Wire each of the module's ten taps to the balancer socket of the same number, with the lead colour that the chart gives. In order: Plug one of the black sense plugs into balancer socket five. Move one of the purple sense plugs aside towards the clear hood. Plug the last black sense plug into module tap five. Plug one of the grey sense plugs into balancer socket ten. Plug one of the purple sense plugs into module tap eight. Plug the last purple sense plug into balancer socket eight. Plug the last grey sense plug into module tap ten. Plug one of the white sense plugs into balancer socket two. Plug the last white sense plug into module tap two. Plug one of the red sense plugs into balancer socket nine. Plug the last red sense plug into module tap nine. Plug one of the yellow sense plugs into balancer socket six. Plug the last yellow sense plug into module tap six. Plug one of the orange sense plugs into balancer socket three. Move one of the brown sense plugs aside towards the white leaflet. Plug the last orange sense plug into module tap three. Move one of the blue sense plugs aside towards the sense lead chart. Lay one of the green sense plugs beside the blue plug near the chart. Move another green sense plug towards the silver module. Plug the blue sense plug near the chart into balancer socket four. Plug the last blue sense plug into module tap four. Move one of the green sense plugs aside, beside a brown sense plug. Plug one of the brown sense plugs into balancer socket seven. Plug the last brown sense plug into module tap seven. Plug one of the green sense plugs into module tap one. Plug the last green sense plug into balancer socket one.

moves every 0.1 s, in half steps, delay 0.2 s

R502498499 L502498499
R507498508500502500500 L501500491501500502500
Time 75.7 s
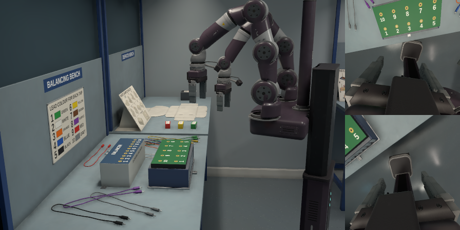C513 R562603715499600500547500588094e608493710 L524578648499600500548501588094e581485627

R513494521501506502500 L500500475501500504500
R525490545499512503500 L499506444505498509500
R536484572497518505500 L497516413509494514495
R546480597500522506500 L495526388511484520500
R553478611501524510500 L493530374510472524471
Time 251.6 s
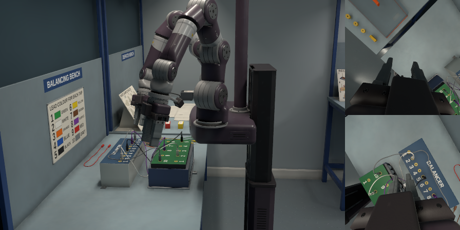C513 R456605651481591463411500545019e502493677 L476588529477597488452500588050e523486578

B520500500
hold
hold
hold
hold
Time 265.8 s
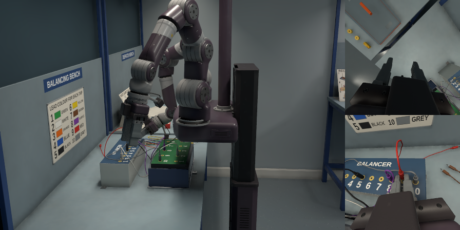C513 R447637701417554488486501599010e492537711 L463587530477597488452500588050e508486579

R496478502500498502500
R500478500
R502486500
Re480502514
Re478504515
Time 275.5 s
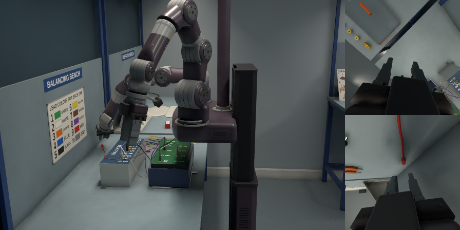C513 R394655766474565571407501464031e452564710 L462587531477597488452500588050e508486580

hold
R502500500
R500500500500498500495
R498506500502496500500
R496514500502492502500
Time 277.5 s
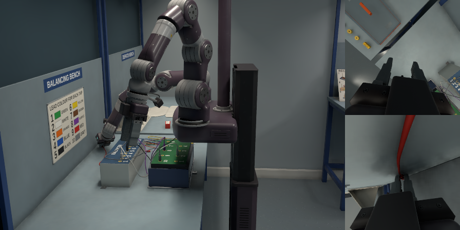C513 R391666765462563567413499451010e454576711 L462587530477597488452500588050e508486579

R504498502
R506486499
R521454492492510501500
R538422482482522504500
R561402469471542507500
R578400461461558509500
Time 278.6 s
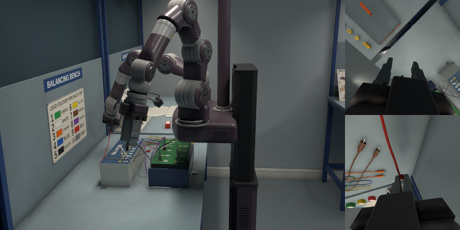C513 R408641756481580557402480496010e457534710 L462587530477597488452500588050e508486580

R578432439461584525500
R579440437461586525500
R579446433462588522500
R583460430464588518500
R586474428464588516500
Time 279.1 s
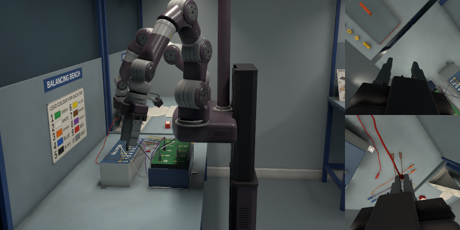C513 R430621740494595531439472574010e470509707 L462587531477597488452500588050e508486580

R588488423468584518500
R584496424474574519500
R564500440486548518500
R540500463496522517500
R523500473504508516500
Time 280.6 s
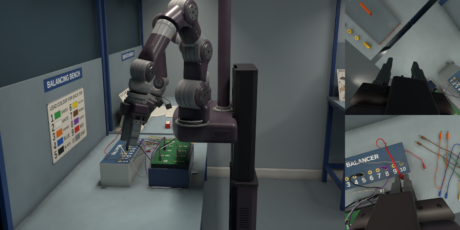C513 R458617704456589515523494597010e487497694 L462587531477597488452500588050e508486580

R487568510500518518500
R501544508
R504520504
R504510502
hold
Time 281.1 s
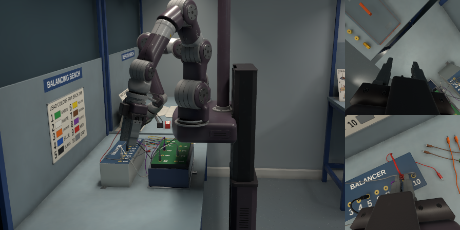C513 R447629700440577523537501593010e470517687 L462587530477597488452500588050e508486580

Re558492493
Re560490493
Re558490493
Re558490493
Re558490493
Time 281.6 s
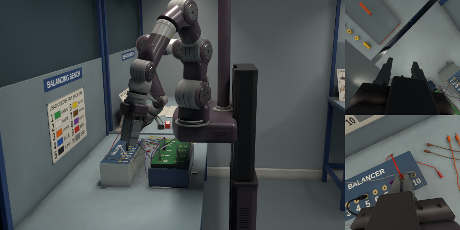C513 R447631700440577523537501593010e469519687 L462587530477597488452500588050e508486580

Re558490493
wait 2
R504504500
R506508497502500502500
R506510497
R504510500502500502500
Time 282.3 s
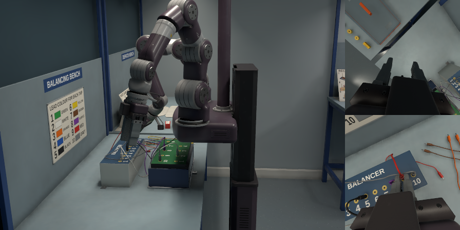C513 R447631700440577523537501593010e469519687 L462587530477597488452500588050e508486580

R502508502
R498506502
R498506502
R498506502
R500506502
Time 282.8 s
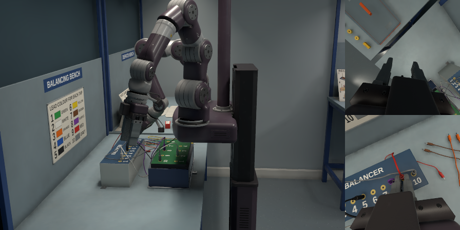C513 R447634700439576524537500593010e467523686 L462587530477597488452500588050e508486580

R500508502
R500512502
R500514502
R500516502
R500518502
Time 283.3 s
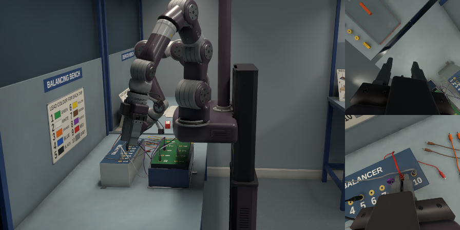C513 R447636700439575524537500593010e466525686 L462587530477597488452500588050e508486579

R500522502
R500524502
R500518502500502496500
hold
hold
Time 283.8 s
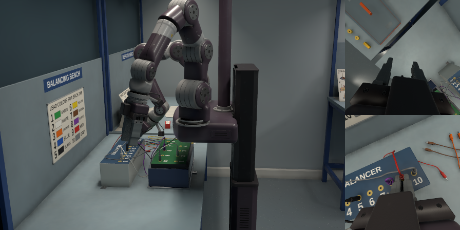C513 R447637700438574525537500593010e465528686 L463587530477597488452500588050e508486579

R502510500
R502502500
R502498500
R502496500
hold
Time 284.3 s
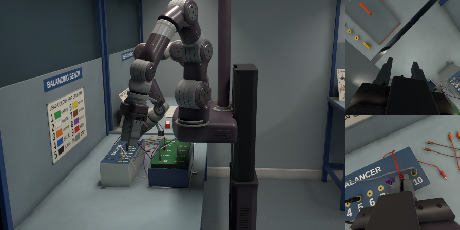C513 R447637700439575526538499592010e465528685 L462587530477597488452500588050e508487579

hold
R504500500
R504504500500498500510
R504506500500498500509
R502502500
R502496500
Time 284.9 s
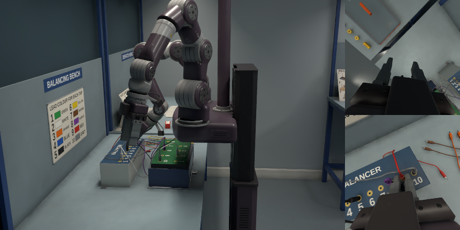C513 R447637700440575525538499592015e465528686 L462587530477597488452500588050e508486580

R506488499
R515476494
R525460489
R542432483
R554406480e581400469
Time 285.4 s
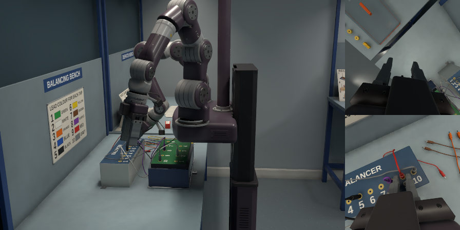C513 R449636699440576525537499593019e466526685 L462587531477597488452500588050e508486580

R550388480e630374475
R531392486e656376492
R484420500e618414509
R443456511e550460518
R433482514
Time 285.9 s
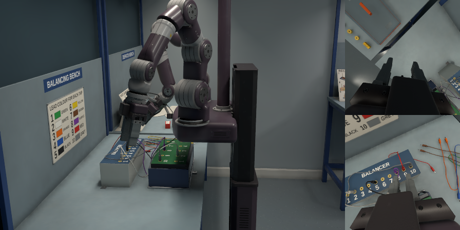C513 R459612694439575525537499593019e491500680 L462587530477597488452500588050e508486579

R451494510
R476498505
hold
hold
hold
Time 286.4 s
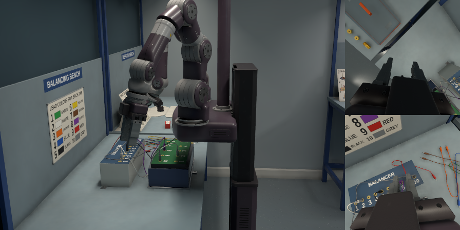C513 R447607696440576525537499593019e496495682 L462587531477597488452500588050e508486579

hold
hold
R498500502
hold
R500500502
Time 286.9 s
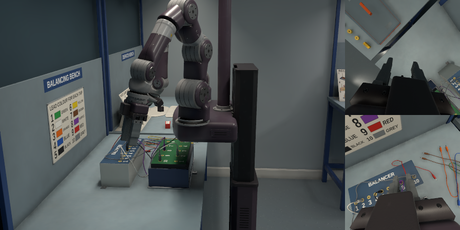C513 R448607696439576525537499593019e496495682 L462587530477597488452500588050e508486579

hold
hold
B500498500
B500491500
B500480500
B500468500
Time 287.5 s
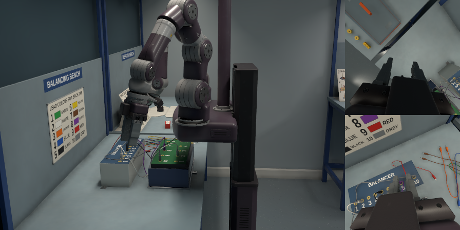C513 R447607697439576525537499593019e496495683 L462588531477597488452500588050e508486579

B499458500
B499450499
B499443499
B499437499
B499432500
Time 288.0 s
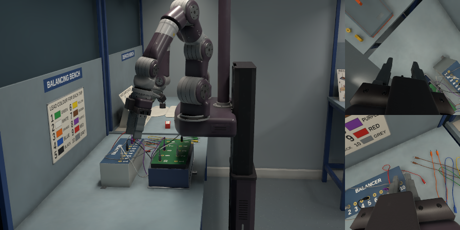C513 R450607717439576525538499593019e498495700 L465587551477597488453500588050e510486597

B499430500
B499429500
B499430499
B499433499
B500437499
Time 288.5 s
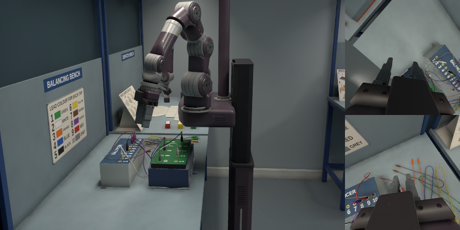C513 R455607752440576525538499593019e502495734 L469587586477597488453500588050e515486631

B500444500
B499452500
B499461500
B500470500
B500481500
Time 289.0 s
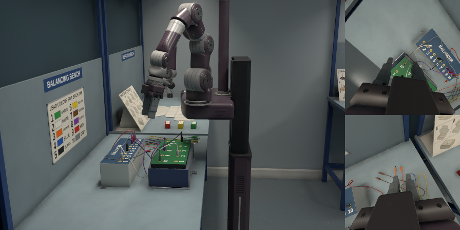C513 R459607782440576525538500593019e507495765 L473587616477597487453500588050e518486662

B500491500
hold
hold
hold
hold
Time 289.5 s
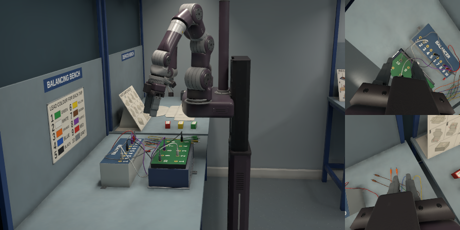C513 R460607788440576525538499593019e508495774 L474587622477597488453500588050e519486671

hold
R491496493502490502500
R477490479508478503500
R453484457517456504500
R432478440523438507500
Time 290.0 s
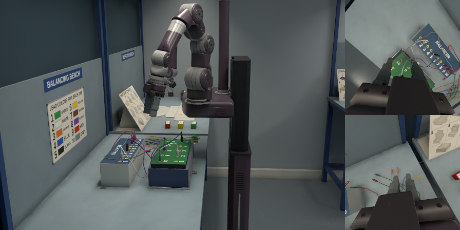C513 R458606787438575523534498594019e508495774 L474587622477597488453500588050e519486671

R419474425529426511500
R414472418534420516500
R413474414539416520500
R417472411539414524500
R425474410540416528500
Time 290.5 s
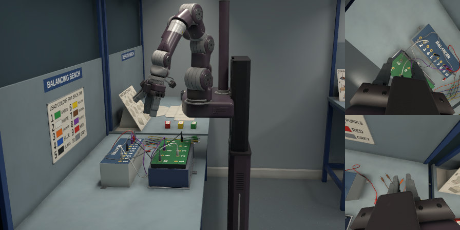C513 R440601769424565501478473594019e504496772 L474587622477597488453500588050e520486671

R435478409540416531500
R443482408540416535500
R453488409541416539500
R463492412540416546500
R473498413538416548500
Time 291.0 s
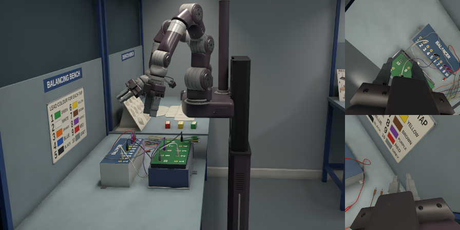C513 R421595745422551464438434541019e496502770 L474587622477597488453500588050e520486671

R488506419538418552500
R499512426537418554503
R512518432533418557500
R523524439529416559509
R534532450525416561500
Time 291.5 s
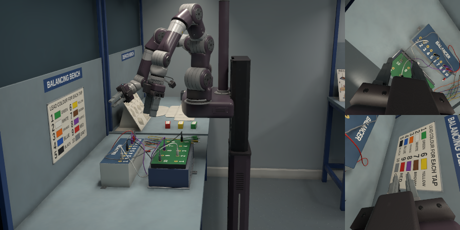C513 R417597724442540429469408474022e485512769 L473587622477597488453500588050e520486671

R544540461522418564504
R553546474518418564500
R561552485514418563505
R566560498511416561500
R570566510507416562506
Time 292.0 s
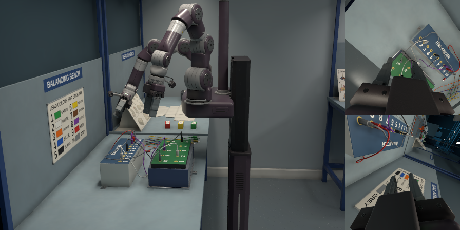C513 R427607712482536408547421460037e475527770 L473587622477597488453500588050e520486671

R571572522501416558500
R572576534498416555506
R572580544496418551500
R569582554494416547500
R566586563491416541500
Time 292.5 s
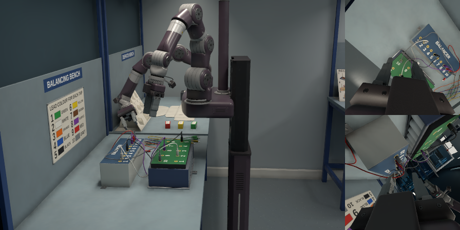C513 R444626717530542415591462513049e468545770 L473587622477597488453500588050e520486671

R561588569488416536500
R553588570487422530500
R542582565489432525500
R527566543494454517500
R515548520499478508500
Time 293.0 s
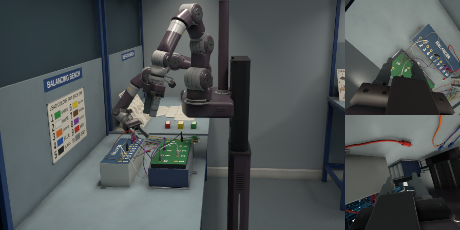C513 R458646732564550442570492571049e465565770 L473587622477597488453500588050e520486671

R507526505500492504500
hold
hold
hold
hold
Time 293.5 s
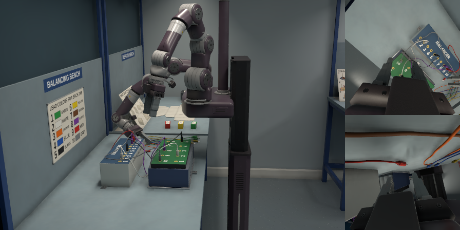C513 R461657737572554456553500585049e466575768 L473587622477597488453500588050e520486671

hold
R502496502
hold
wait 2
R504506502500498500480
R504516502500496500500
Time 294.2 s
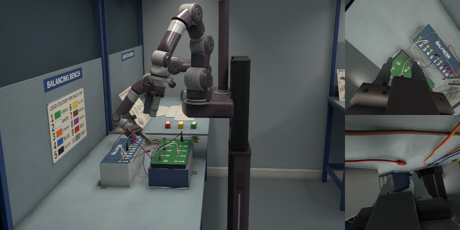C513 R461657737571554456553500585049e466575768 L473587622477597488453500588050e520486671

R506528503500492500500
R506536503498490502500
R506536503
R504528502500498500500
R502516502
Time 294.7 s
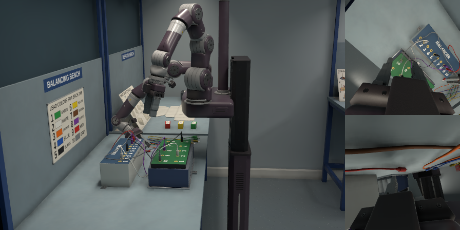C513 R462662738573554459548500588029e467582767 L473587622477597488453500588050e520486671

R500510500
hold
R500506502500500502471
hold
hold
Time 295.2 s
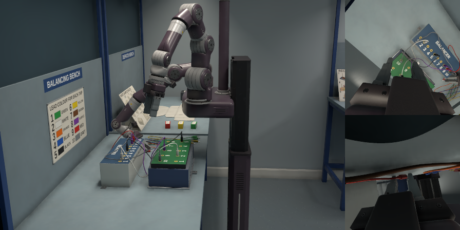C513 R462666738574554460547500588029e468588767 L474587622477597488453500588050e519486671

hold
hold
hold
R504498500
R504484500502502502500
R502450500510512499500
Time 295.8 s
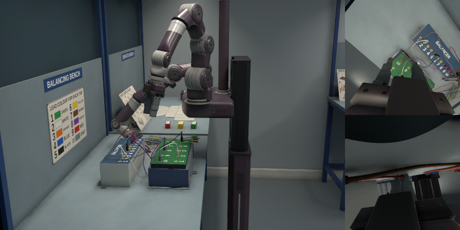C513 R462666738574554460547500588010e468588767 L474587622477597488453500588050e519486671

R500414498522522495500
R500390496537540490500
R497380494548554484500
R496380497554566479500
R494386497556572477500
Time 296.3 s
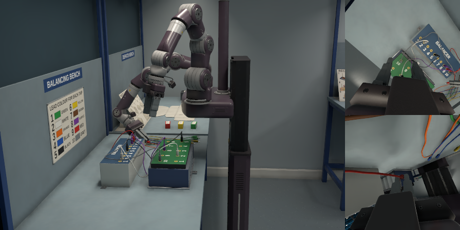C513 R461648737567560456565482574010e466565767 L473587622477597488453500588050e520486671

R495394491555576475500
R496402480553578474500
R503416461551576470500
R509432441549574470500
R515456422547574470500
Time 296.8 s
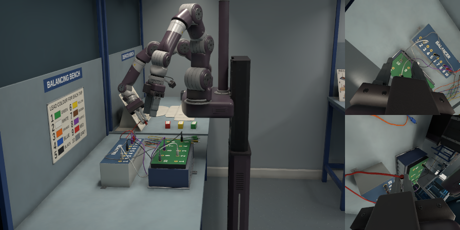C513 R460622733548572449584446503010e474530769 L473587622477597488453500588050e519486671

R518480413545574470500
R521494409543578469500
R521500409539580469500
R524502411535584470500
R526502412533586470500
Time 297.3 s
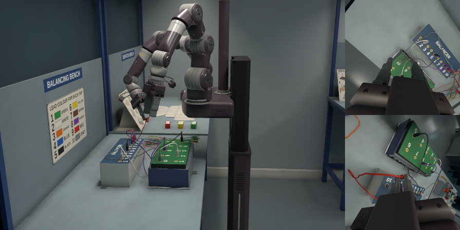C513 R463615714537580452550440438010e484516757 L474587622477597488453500588050e519486671

R528502410529588470500
R529502406525588471500
R533502403521588469500
R534500399516588468500
R538500395512586468500
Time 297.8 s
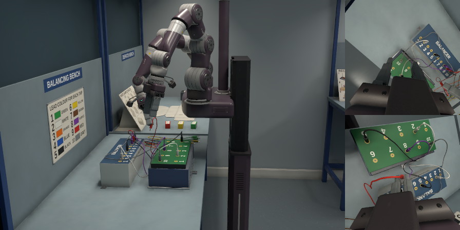C513 R470616687522585453466461414010e491513743 L474587622477597488453500588050e519486671

R539502391510584467500
R541510386506578467500
R539522387502570470500
R532546412499558476500
R520560445498544484500
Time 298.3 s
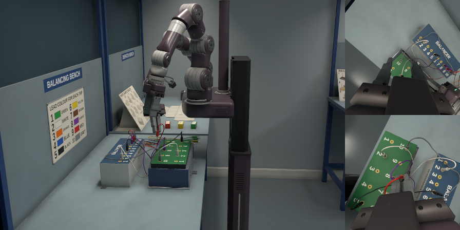C513 R479617662512586450412487455010e500515726 L474587622477597488453500588050e520486671

R509550475499526492500
R503530494
R502514502
R500508504498500500500
R500504502
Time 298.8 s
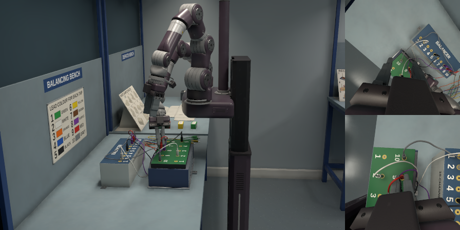C513 R484629649507585448401499486010e503526716 L474587622477597488453500588050e520486671

hold
hold
hold
R503502506
R503504510500500498500
R503506510
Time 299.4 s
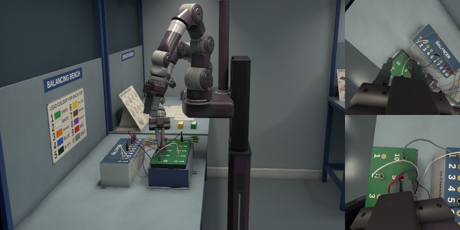C513 R484630649507585447401499486010e502527716 L474587622477597488453500588050e520486671

R503508508
R502508502
R502506500
R502504498
R502504498
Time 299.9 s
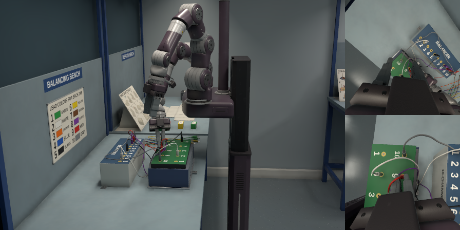C513 R484632650508585447401500486010e502528716 L474587622477597488453500588050e520486671

R502504500
R502508500
R502514502
R502520502
R502526502
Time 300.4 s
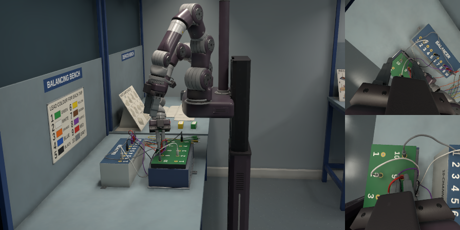C513 R484633649508584447401500486010e502529716 L474587622477597488453500588050e520486671

R502532504
R503538506
R503542510
hold
R502538514
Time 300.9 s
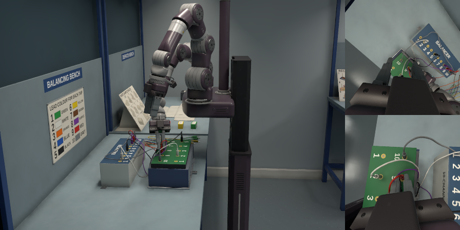C513 R484633648508583444401500486011e501531716 L474587622477597488453500588050e519486671

hold
hold
R501512508504500500500
R500490504500500500500
R500480502
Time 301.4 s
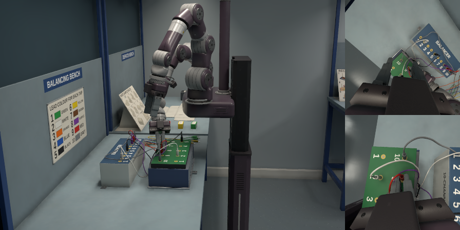C513 R484634648508582443401500486010e501532716 L474587622477597488453500588050e519486671

R502476500
hold
hold
R500498502
hold
